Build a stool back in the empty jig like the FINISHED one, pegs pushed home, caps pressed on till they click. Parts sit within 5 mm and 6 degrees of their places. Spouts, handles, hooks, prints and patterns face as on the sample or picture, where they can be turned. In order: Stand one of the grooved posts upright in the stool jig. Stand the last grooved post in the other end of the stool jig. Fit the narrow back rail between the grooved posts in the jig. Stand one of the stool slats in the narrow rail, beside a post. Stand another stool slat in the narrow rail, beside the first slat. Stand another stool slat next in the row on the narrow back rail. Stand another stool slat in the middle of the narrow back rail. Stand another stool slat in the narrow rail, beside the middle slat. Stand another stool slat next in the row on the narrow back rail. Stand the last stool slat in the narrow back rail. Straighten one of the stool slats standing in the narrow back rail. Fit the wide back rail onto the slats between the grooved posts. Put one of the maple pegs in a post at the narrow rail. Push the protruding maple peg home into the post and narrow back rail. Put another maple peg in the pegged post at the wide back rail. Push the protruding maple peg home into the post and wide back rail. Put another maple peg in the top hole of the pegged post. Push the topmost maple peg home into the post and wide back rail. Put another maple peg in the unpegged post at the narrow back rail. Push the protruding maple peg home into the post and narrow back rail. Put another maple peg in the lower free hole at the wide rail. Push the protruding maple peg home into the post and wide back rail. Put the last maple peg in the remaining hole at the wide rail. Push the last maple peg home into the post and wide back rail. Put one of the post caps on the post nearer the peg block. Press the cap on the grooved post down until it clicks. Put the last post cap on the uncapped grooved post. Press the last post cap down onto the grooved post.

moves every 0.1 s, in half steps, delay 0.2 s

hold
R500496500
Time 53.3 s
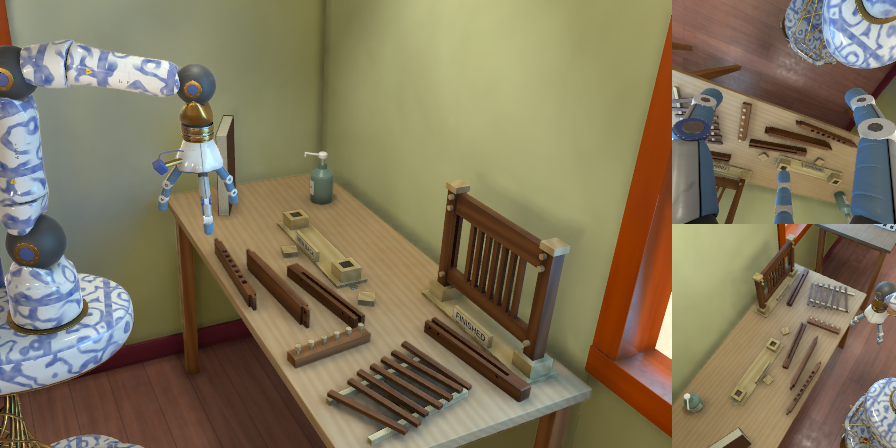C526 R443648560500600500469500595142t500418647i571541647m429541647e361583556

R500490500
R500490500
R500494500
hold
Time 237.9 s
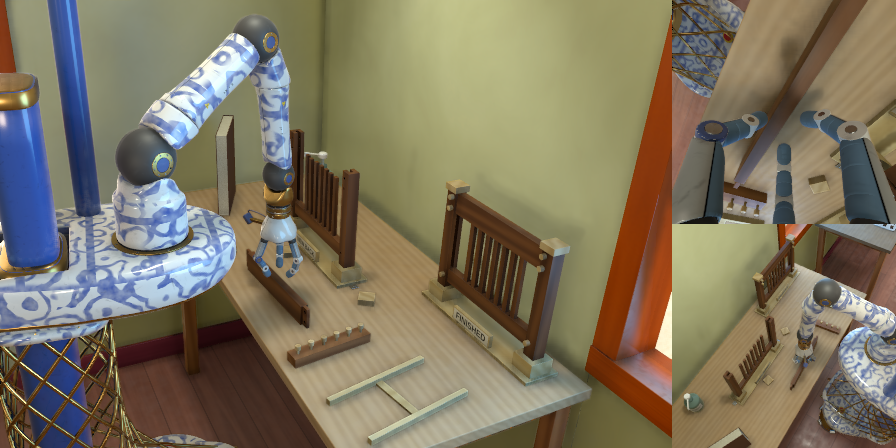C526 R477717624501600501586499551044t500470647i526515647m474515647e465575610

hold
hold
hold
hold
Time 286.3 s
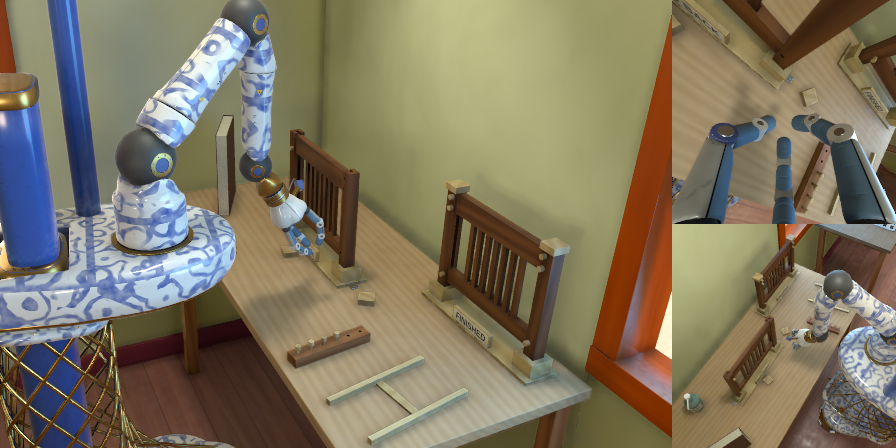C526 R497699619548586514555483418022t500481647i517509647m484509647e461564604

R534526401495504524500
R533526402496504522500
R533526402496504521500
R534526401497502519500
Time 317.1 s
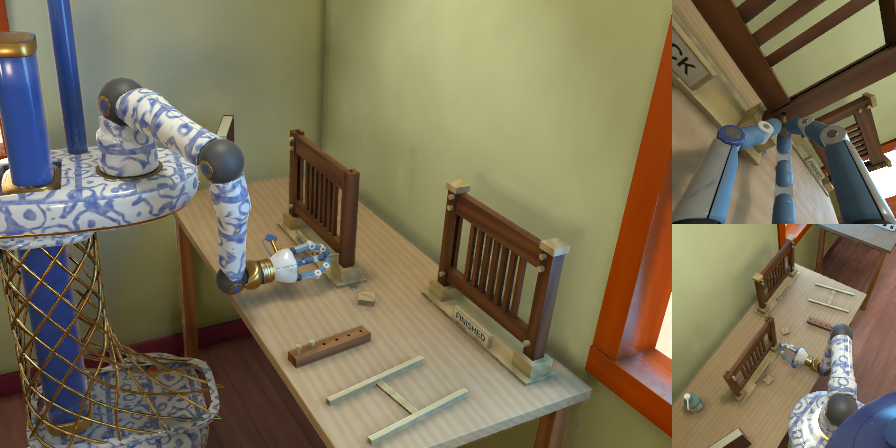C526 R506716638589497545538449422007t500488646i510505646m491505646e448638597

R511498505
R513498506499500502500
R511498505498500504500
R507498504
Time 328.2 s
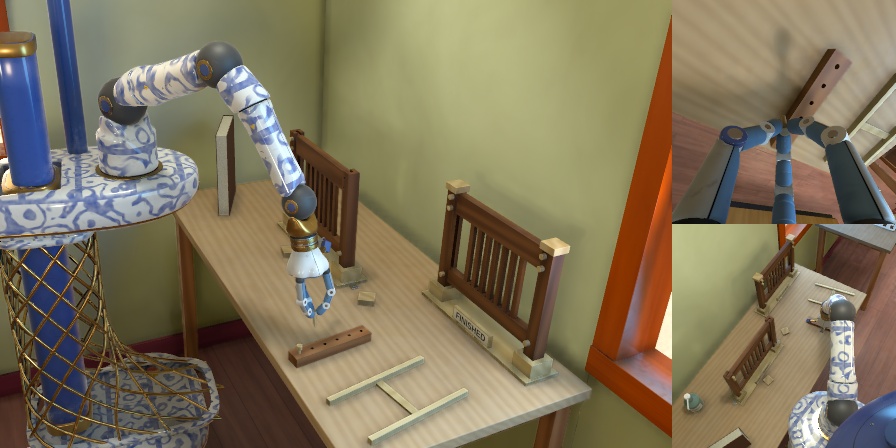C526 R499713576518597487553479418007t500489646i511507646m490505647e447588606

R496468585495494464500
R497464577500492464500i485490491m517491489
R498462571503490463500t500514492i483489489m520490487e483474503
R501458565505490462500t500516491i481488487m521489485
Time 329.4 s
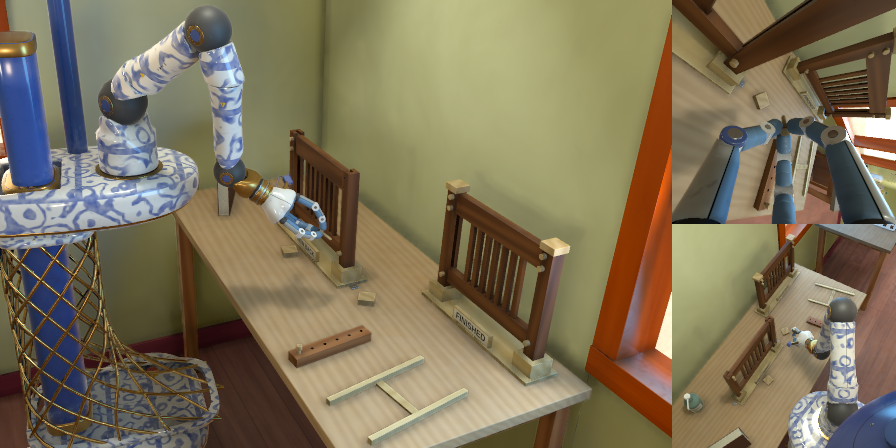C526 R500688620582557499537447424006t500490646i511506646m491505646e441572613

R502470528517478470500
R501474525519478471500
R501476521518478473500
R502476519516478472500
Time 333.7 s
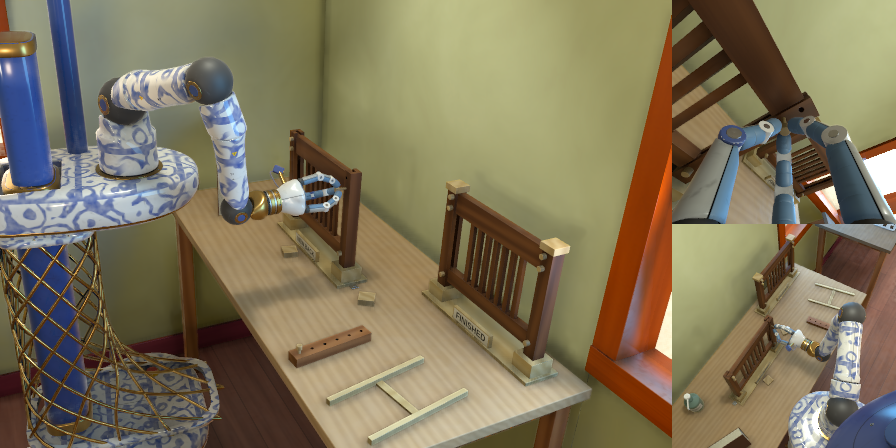C526 R510671640590496543535450421010t500488646i512507647m489506647e443594597

R477498488496498507500t500497500i502501500
R479498489496498507500i501501500m498501500
R487498494m498501501
R496500498
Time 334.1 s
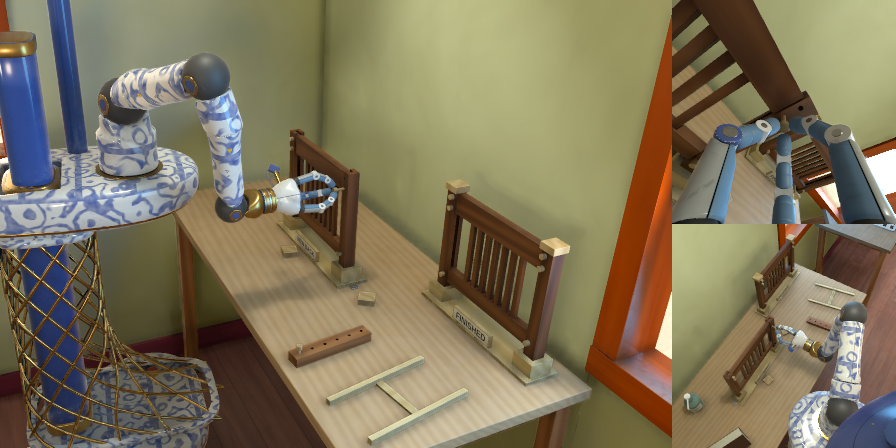C526 R506671639590500543537450422014t500485646i514508646m488507646e441591596

Rt500499500m499501500
Rt500504501i497498501m505497500
hold
Rt500505500
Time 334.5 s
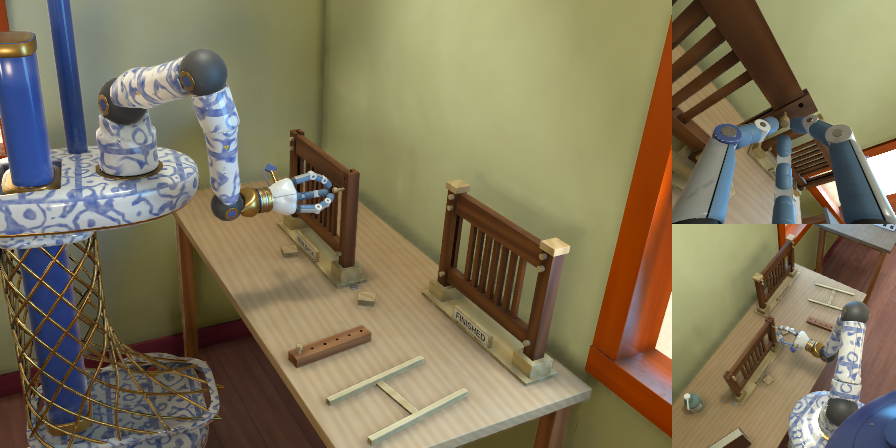C526 R505671638590502543538450423016t500484646i514509646m486508647e440590596

Rt500506500i495497500m505497500
Rt500506500i495497500m505497500
Rt500506500i495497500m505497500
Rt500505499i495496499m504498499
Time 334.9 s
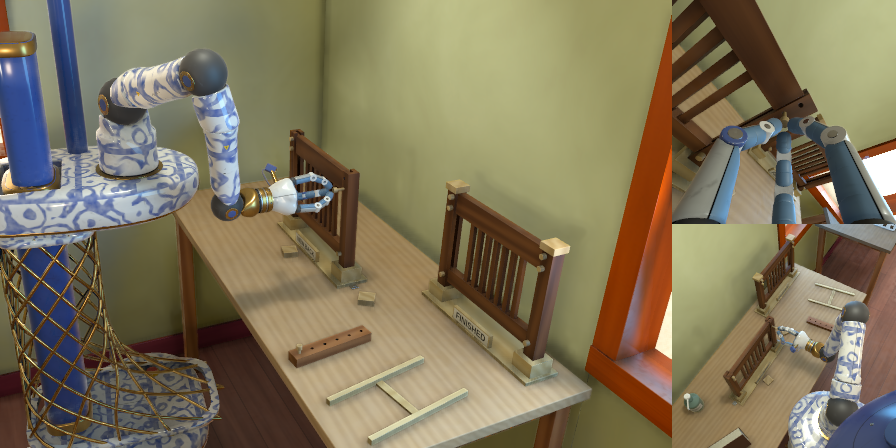C526 R505671638590502543538450423006t500489647i511507647m491505647e440590596

Rt500505498i495497497m506497497
Rt500506497i494496496m507496496
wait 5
R504498502
R511498505
R516500508t500505497
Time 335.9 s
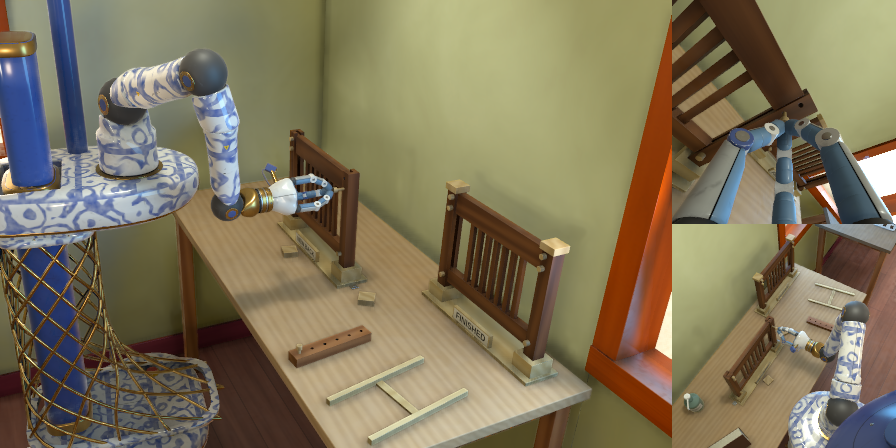C526 R505671638590502543538450423000t500493647i507504647m494504648e440590596

R518500509
R519500507
R518500509t500508496i491494495m510494494
R519500512i490494494m511494493
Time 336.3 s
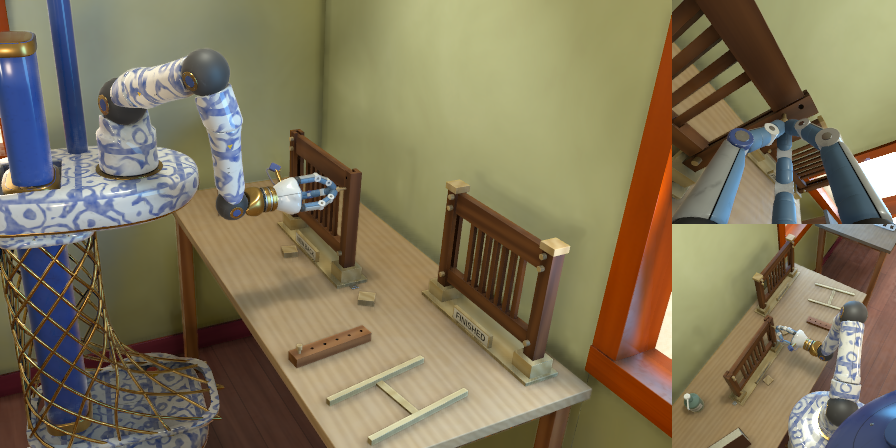C526 R508671639590502543538450423000t500493647i507504647m494504647e441590597

R521498511t500510495i488493493m512492492
R520498510t500511495m513492492
R514500507t500512494i486492492m514491491
R513500506i486492491m515491490
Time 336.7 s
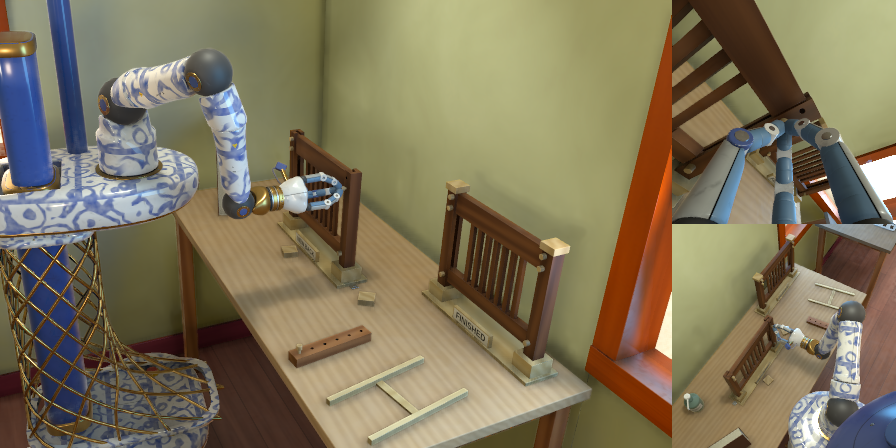C526 R511670641590502543538450423000t500494647i507504647m494504647e443590599

R516500508t500513493i485491490m516490489
R520500510t500514492i484490489m517489488
R523500512i483489488m518489487
R523500512t500515491i482489487m519488486
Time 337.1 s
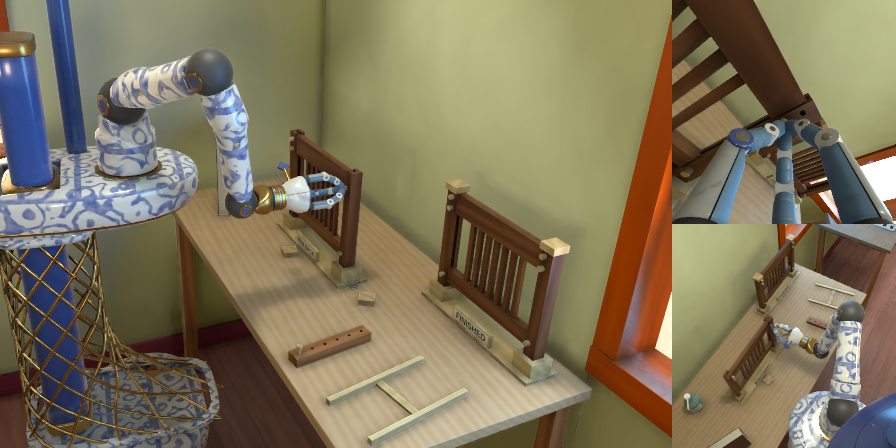C526 R512670641590502543538450423000t500494647i506504647m494504647e443590599

R523500512t500516491i481488486m520487486
Rt500517491i480488486m521487485
Rt500518490i479487485m522486484
Rt500518489i478487483m523486483
R516500508t500519489i477486483m524485482
R504500502t500520488i476486482m525485481
R486500493499502502500t500521487i475485480m526484479e496494500
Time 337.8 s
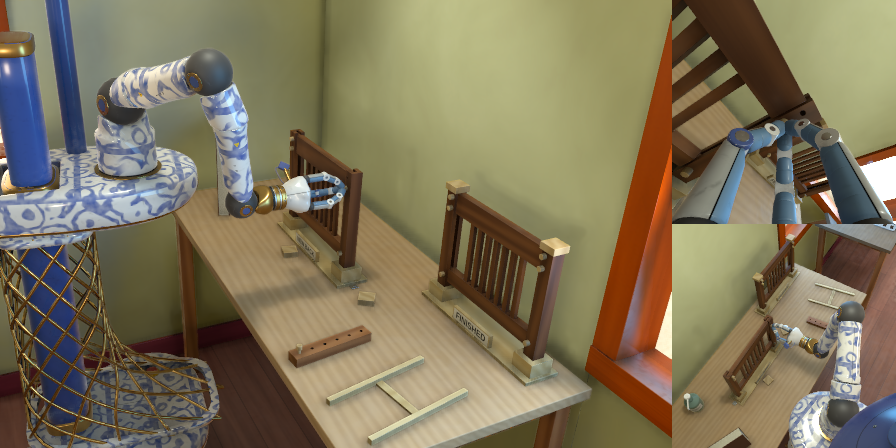C526 R512670641590502543538450423000t500494647i506504647m494504647e443590599

R464504482497504505500e488484496
R457510474496510513500t500519488i477486482m524485481
R466520474493516523500t500506494i490494491m510493490
R478526478492520530500t500492499i505502498m495502498
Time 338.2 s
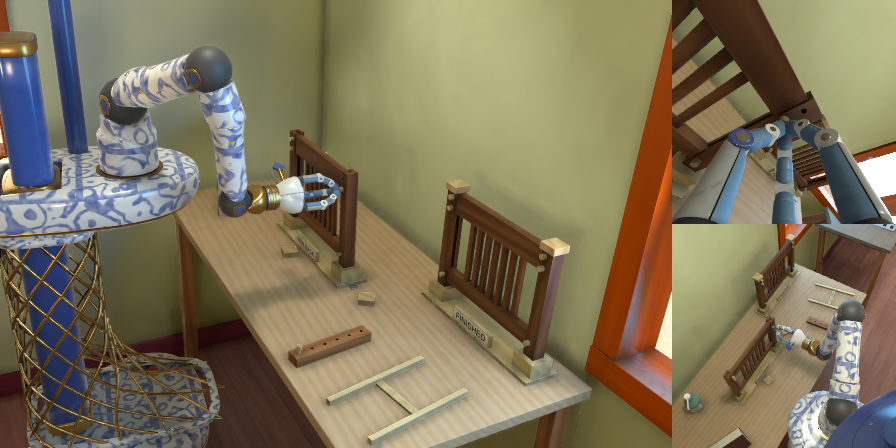C526 R507671639591506541538450422000t500495647i506504647m495504647e442589599

R483526480492520530500t500487500i510506500m489506500
R485526477492520530500
R487528471491520531500
R488530465490520533500
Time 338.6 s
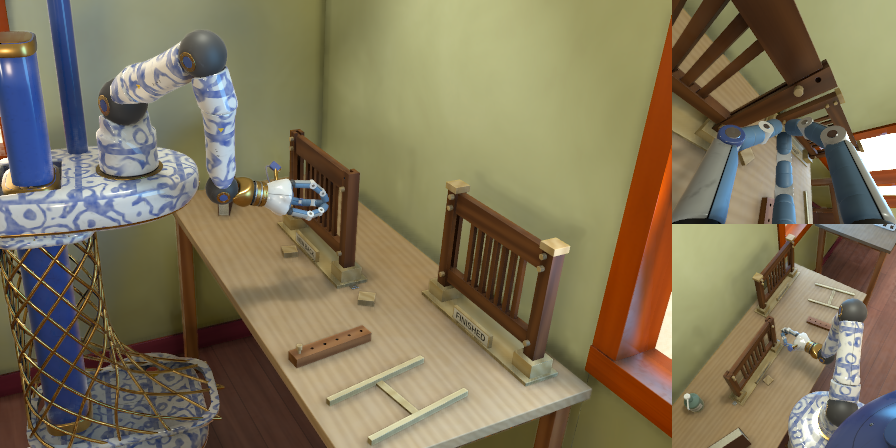C526 R502678633593527527537454419010t500486646i511506645m489506646e439582601

R489532459490518533500
R489530454490516533500i501500500
R491530451490516533500
R491532446490518533500
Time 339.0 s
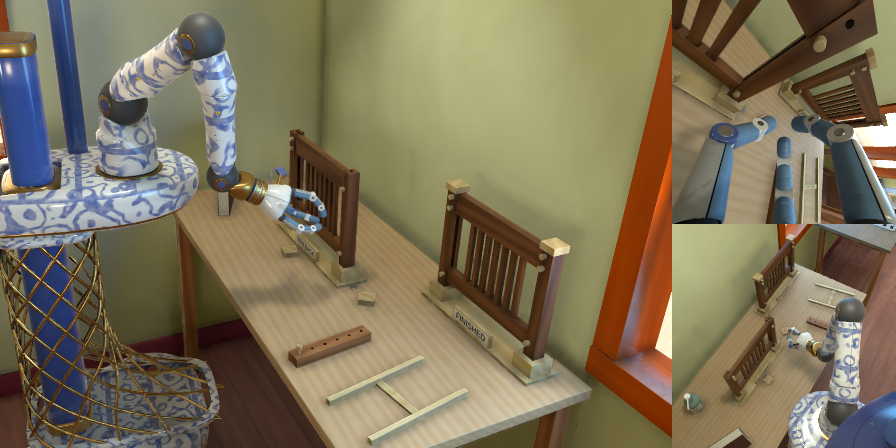C526 R500685625586550512536457417021t500482646i516510646m484510647e438574607

R493532443490518533500
R492532440490516533500
R493534438489514535500
R493534434491514536500
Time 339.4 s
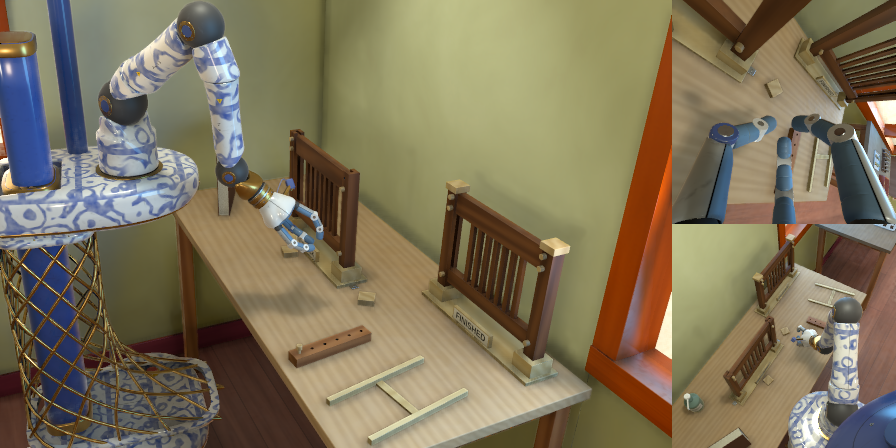C526 R497693612572570498536461415021t500481646i516509646m484510647e437569612

R493534429491514536500
R494534423493512537500
R495534415496508536500
R496534409497504537500
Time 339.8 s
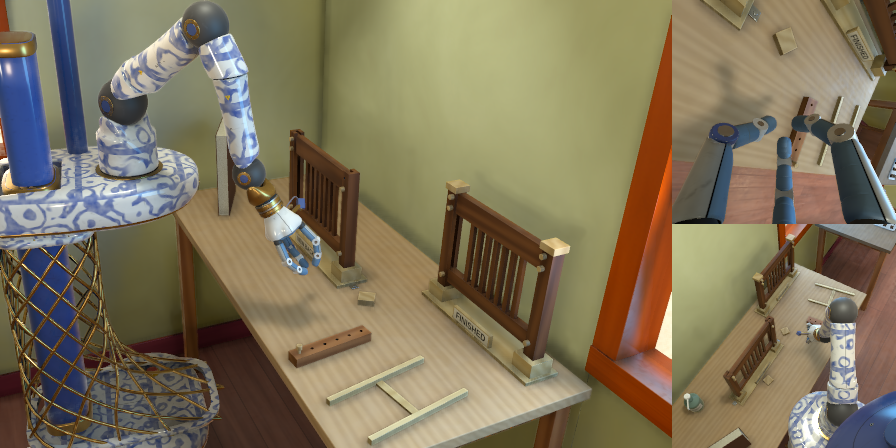C526 R495701597551585487537465414021t500481646i516509646m484510647e439570614

R497534403502500537500
R499528399506496537500
R501524395512492535500
R502522403514490529500
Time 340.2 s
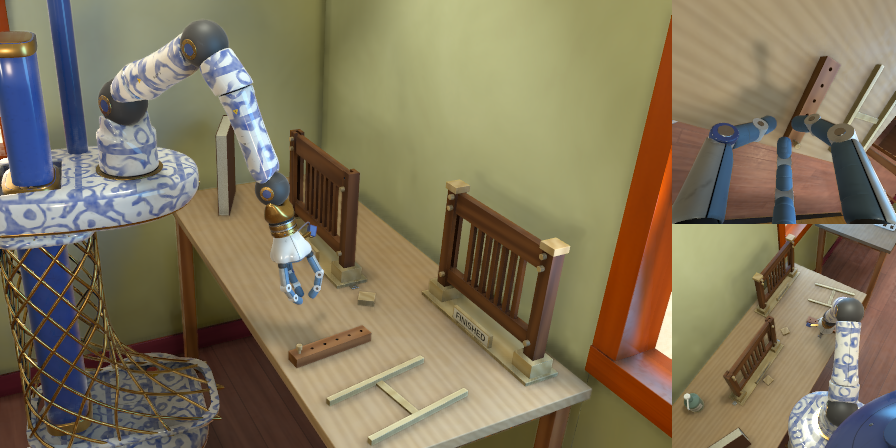C526 R493709577525596487544477413021t500481646i516509646m484510647e440577605

R503522414513490527500
R503522436508492520500
R500522464504496511500
R500516487
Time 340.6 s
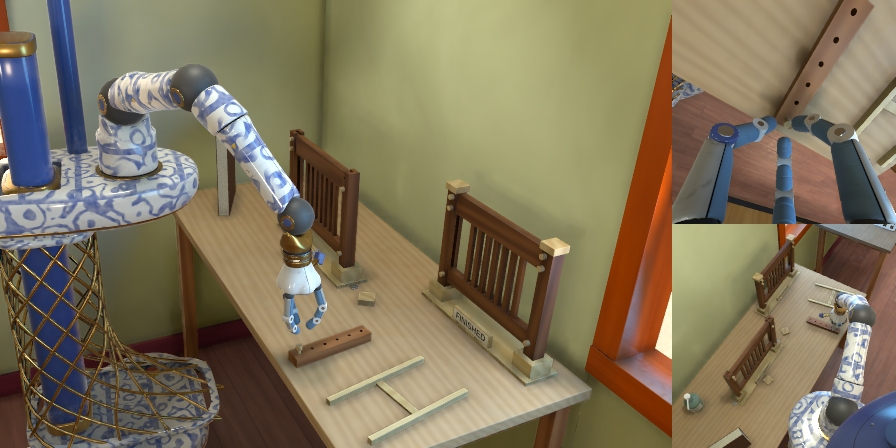C526 R493714557504600499553497415021t500481646i516509646m484510647e437596590

R502508496
hold
hold
hold
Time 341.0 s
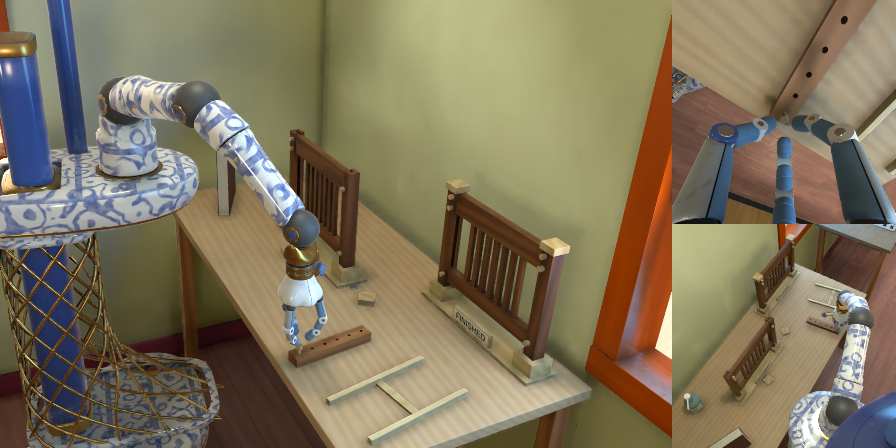C526 R492717554501600500554500416021t500481646i516509646m484510647e438604588

hold
R500512500499500502500
R500526500
R502530501
R499526502
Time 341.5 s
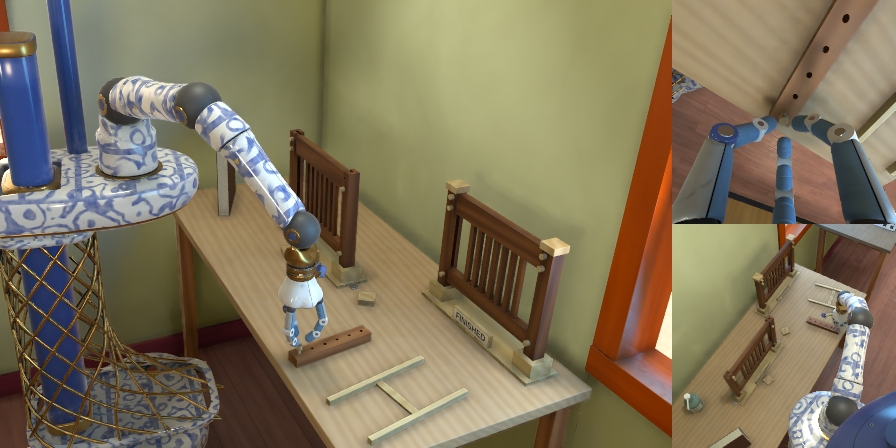C526 R493719554500600500554499416021t500481646i516509646m484510647e438605588

R500514500
hold
hold
Rt500502500i498499500m503498500
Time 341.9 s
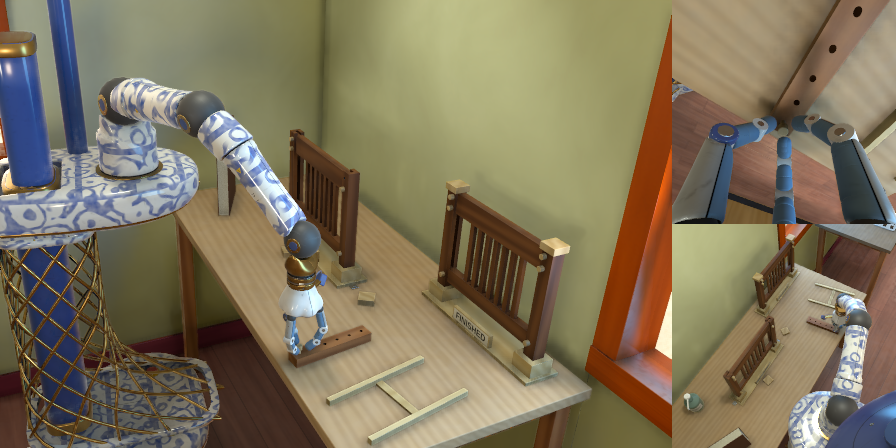C526 R493724554500600499554499416021t500481646i516509646m484510647e439609588

Rt500505500i496498500m505497500
hold
Rt500505500i496498500m505497499
Rt500505500i496498500m505497499
Rt500505500i496498500m505497500
